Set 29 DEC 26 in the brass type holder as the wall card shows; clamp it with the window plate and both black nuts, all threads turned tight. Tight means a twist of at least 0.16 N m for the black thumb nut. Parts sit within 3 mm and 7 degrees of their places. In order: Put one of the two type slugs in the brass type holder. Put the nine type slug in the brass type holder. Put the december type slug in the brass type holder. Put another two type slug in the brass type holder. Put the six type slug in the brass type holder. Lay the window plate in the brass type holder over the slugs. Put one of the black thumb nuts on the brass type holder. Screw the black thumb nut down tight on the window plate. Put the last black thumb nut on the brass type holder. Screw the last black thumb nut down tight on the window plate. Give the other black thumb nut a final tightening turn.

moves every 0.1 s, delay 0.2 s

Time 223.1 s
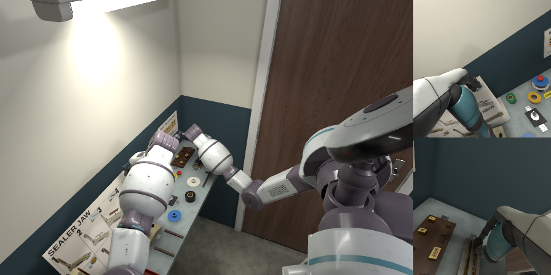C536 R497742534501600500558499582006t519540653i525577655m509556579e561726439 L437681425500600501594501467119t521513652i530370654m506370654e455648301

Rt502495500i500505500m500500501
Rt502490500i498508500m500499507
Rt503489500m500498509
Rt502491501i498503500m500498509
Rt501494501m500500507
Rt501496501m500500505
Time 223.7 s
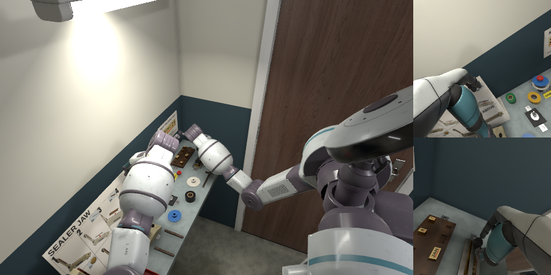C536 R497742534501600500558499582016t521533652i524584655m509555585e561726439 L437681425500600500594500467119t521514652i530370654m506370654e455648301

hold
hold
R499501500t500499501
R496501501
R493500502t500500501m500501501
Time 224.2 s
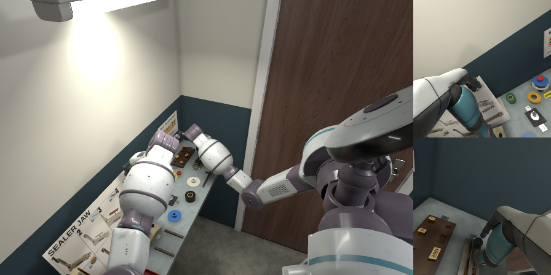C536 R497742534501600500558499582020t522529653i523585655m509554592e561726439 L437681425500600500594501467119t521514652i530370654m506370654e455648301

R493500502
Rt504499501
hold
Rt507499501
R499500501500499500500t508499500
R499499501500494500500t509498500
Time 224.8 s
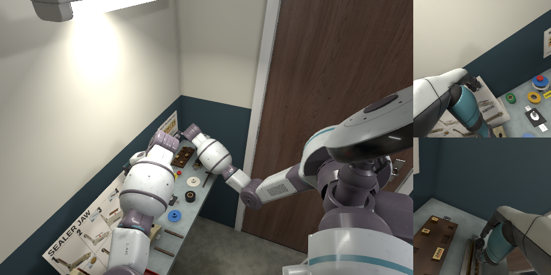C536 R495742535501600500557499582018t517531653i523585655m509555593e559725439 L437681425500600500594501467119t521514652i530370654m506370654e455648301

R499498501501486501500t510498500
R499498502501474501500
R500499502500465501500t506500500
R501500501500461500500t497502500e546511511
R501499501500459501500t495502500
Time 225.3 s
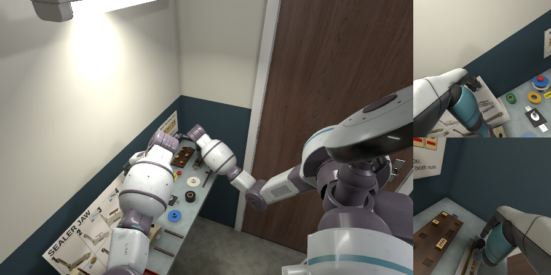C536 R494741535501600501538499592019t526530653i523584655m509555593e566728440 L437681425500600501594500467119t521514652i530370654m506370654e455648301

R501500501499459501500
R501500501499459501500
R500500501500459501500
R501500501499461502500
R501500501499473502500
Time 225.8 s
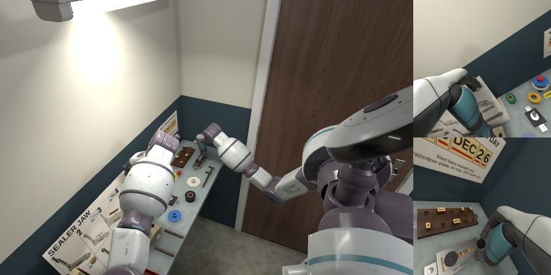C536 R495742535503600501459500591018t522532653i523584655m509555593e588731448 L437681425500600501594501467119t521514652i530370654m506370654e455648301

R501499501499487502500
hold
hold
hold
hold
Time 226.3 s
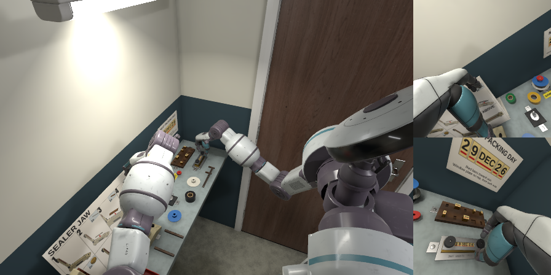C536 R495742536501600501431500573017t522532653i523584655m509555593e599728456 L437681425500600500594501467119t521514652i530370654m506370654e455648301

Rt500502500i500498500
Rt500505500i500495500
hold
Rt499505500i500495500
Rt499504500i500495500
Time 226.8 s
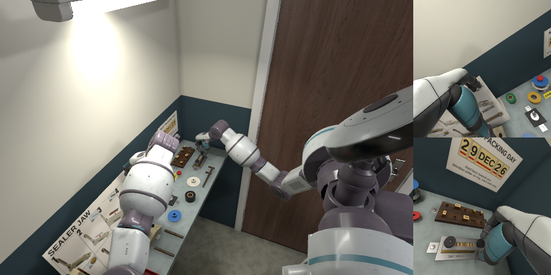C536 R495742536500600501432500573013t522535653i523581655m509555593e599728456 L437681425500600500594501467119t521514652i530370654m506370654e455648301

Rt499500500i501495500
Rt500502500i500499500
Rt501511497i502490497m500500498
Rt502521493i503481493m500499496
Rt503527491i504475491
R500500500500501500500i504476491m500500496
R500500500500507500500i504476491m500500496
